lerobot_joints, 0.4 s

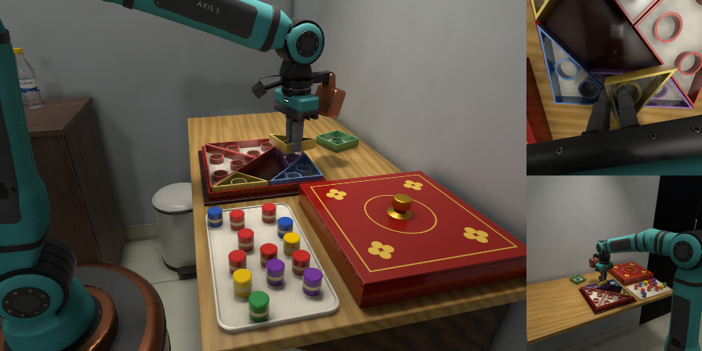R joints -13 1 108 0 71 -9, 639 136 68, 0 0 -100, -38 93 0, 12. Camera 499 -579 366, 8 88 -46, 100 -10 0
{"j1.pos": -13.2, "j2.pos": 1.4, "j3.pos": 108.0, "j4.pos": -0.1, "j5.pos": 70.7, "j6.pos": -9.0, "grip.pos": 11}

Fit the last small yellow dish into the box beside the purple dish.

{"j1.pos": -13.7, "j2.pos": -0.3, "j3.pos": 109.9, "j4.pos": 0.0, "j5.pos": 70.6, "j6.pos": 10.4, "grip.pos": 8}
